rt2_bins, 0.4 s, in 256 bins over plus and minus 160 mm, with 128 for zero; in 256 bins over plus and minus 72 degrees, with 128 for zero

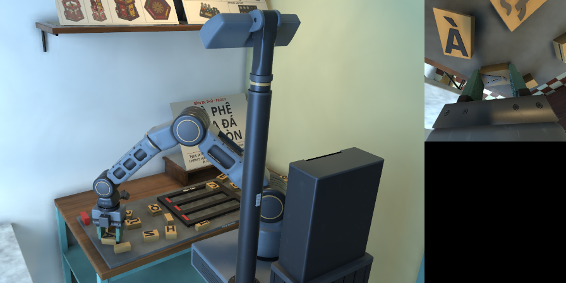R 386 385 39, 0 0 -100, -63 -77 0, 50. Base. Camera -711 695 790, 79 -50 -35, -52 -85 4

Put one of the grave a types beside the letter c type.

0 128 128 137 128 128 128 146 128 128 128
